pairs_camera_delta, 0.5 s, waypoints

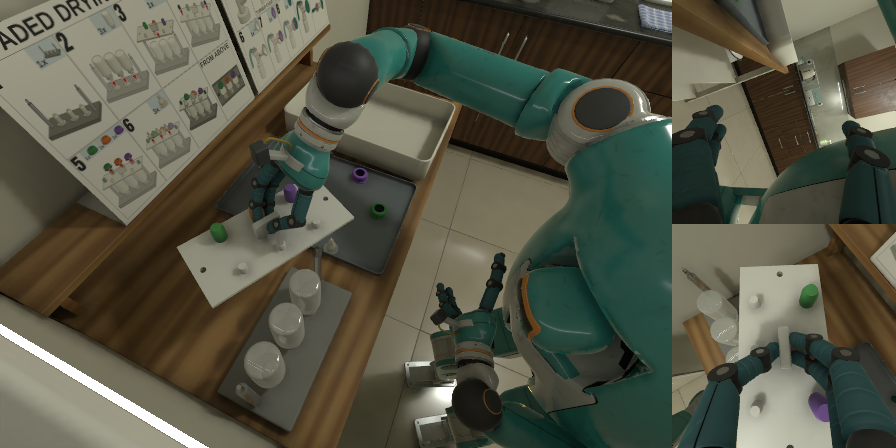R -101 -6 499, -49 71 50, -60 -69 40, 6, tips 0 -11 145, 12 12 146, -12 12 146. L 267 107 650, 23 -72 66, 43 -53 -73, 126, tips 0 75 145, 12 -74 147, -12 -74 147. Base. Camera 630, 4 -57 -82

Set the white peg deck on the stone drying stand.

R: position x=+13 y=+66 z=-61 rotation rx=+1.3 ry=-12.0 rz=-17.2 grip=-6 thumb thumb_x=+0 thumb_y=+19 thumb_z=-9 index index_x=+0 index_y=-15 index_z=-6 middle middle_x=+0 middle_y=-16 middle_z=-7 | L: position x=+0 y=+0 z=+0
